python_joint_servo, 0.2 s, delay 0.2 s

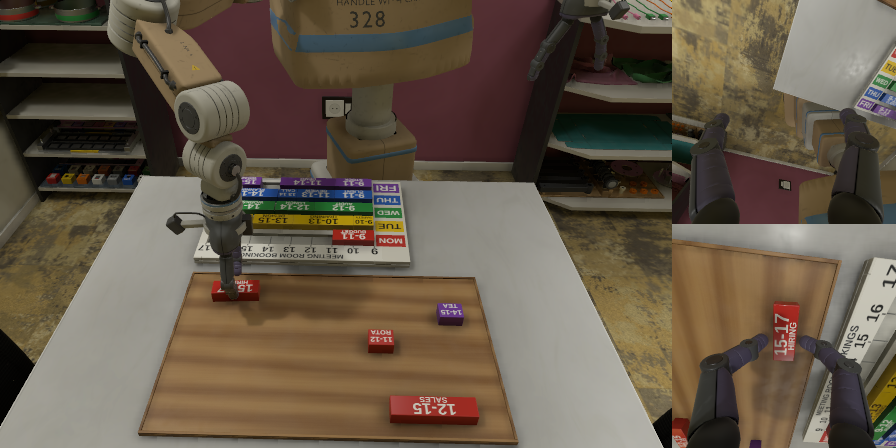R joints 95 47 -118 77 -66 7 -41, 428 -424 45, 0 0 -100, -95 30 0, 36, tips 0 -27 146, 0 26 146. L joints 139 33 -115 117 -74 36 -99, 339 241 292, 0 0 -100, 0 -100 0, 126, tips 0 75 146, 0 -74 147. Torso joints 465. Base. Camera 1062 -472 661, -73 26 -63, 33 94 0
right.servo_j([1.662, 0.822, -2.053, 1.349, -1.146, 0.130, -0.723])
right.gripper.move(0.036)
right.move_thumb(0.000, -0.027, 0.146)
right.move_index(0.000, 0.026, 0.146)
left.servo_j([2.431, 0.568, -2.002, 2.047, -1.300, 0.628, -1.727])
left.gripper.move(0.126)
left.move_thumb(0.000, 0.075, 0.146)
left.move_index(0.000, -0.074, 0.147)
torso.move(0.465)
base.move(0.000, 0.000, 0.000)

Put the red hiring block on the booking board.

right.servo_j([1.626, 0.815, -2.057, 1.326, -1.114, 0.121, -0.732])
right.gripper.move(0.012)
right.move_thumb(0.000, -0.021, 0.146)
right.move_index(0.000, 0.019, 0.146)
base.move(0.000, 0.000, -0.001)
